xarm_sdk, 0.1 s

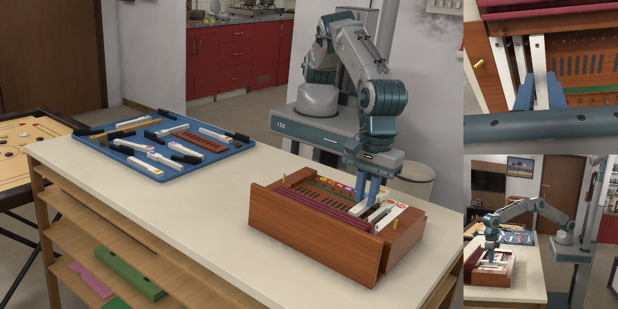R 579 446 112, -2 0 -100, -1 -100 0, 16. Base. Camera 1388 765 551, -69 -60 -39, -67 74 4
arm.set_servo_cartesian([579.0, 445.7, 112.1, 179.9, 1.2, -0.4])
arm.set_gripper_position(123)
base.move(0.0, 0.0, 0.0)

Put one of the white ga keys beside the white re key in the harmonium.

arm.set_servo_cartesian([579.1, 445.9, 106.9, 180.0, 1.2, -0.4])
arm.set_gripper_position(2)
